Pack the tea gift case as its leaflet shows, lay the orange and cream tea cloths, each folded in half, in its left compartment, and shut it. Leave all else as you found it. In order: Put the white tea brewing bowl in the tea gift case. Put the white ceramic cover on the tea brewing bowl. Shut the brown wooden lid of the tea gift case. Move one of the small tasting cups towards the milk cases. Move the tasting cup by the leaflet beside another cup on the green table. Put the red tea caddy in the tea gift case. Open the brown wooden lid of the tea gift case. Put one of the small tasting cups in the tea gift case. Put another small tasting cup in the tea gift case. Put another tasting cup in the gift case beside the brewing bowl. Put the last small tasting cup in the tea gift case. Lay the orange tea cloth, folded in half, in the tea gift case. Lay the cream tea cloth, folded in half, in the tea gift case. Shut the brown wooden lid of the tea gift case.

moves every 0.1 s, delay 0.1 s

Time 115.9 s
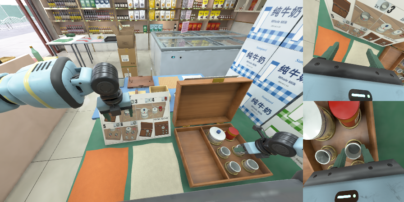C542 R629652307497596528599500512045e650546237 L468593316495599516596500528085e399538279 E494542

hold
hold
R500500499499500500514
hold
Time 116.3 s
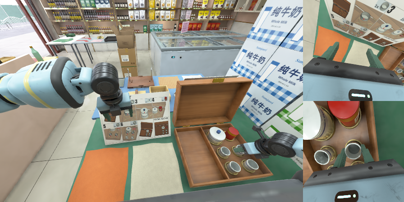C542 R629653307497596528599500512047e650547237 L468593316495599516596500528085e399538279 E494542

hold
hold
R500498501 L498502499500499500500
R500487500 L490510493499493500500
R497476499500499500500 L481519486499487499494
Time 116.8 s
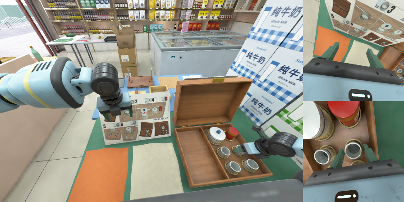C542 R629653306497596527599500512059e650547238 L468593316495599516596500528085e399539279 E494542

R487475499500495500500 L475525482499484499500
R474483497500490500512 L473527481498482499494
R461490495499487500500 L473529480497481499494
R451495494498486500500 L474528480498481499500
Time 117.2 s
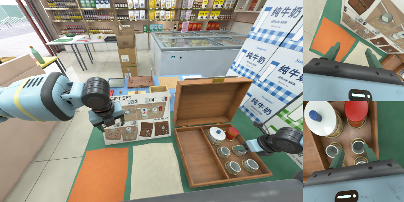C542 R625644306495596527599500517059e650540237 L459602310493599513589500547078e390544274 E494542

R446499494498487499500 L474528481498481499497e479512481
R446500494499487499500 L474527481498482498500e480511480
R445501494499487500500 L473528480498482498500e479513477
R447502494499487500500 L474528480499482498500
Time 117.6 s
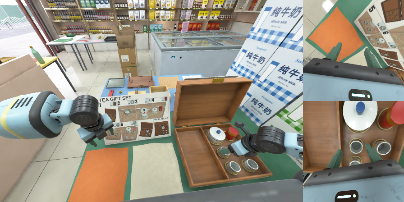C542 R600642303491597523592500539071e650550239 L446615300492599507569500573070e381550265 E494542

R448501495499487499500 L474527481499481498500
R447502495499487499500e483552518 L474528481498481499500
R447503495499487499500e478549521 L473528481499482498500
R447503495499486500500 L472528480499482498500
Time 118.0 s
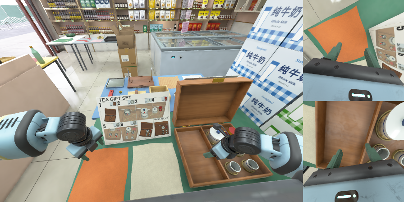C542 R576642300487597519583500556071e645573244 L435628291494600503545500589070e373556253 E494542

R447502495499486500500 L472528480499481498500
R447503494499485499500 L473529480500481498500
R447502494499485499500 L475529482500482498500
R447503494499485499500 L478530484500482498500
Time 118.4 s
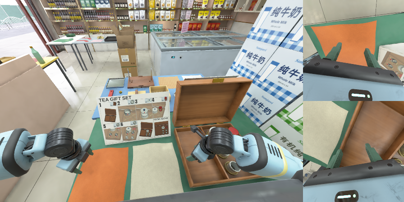C542 R553643298484598515568500573071e631592255 L423640282497600501518500598070e366560240 E494542

R447503494499486499500 L484528488500484498500
R447502493499486499500 L491523493500487498500
R447502493499485498500 L496514497500492499500
R449503493499486498500
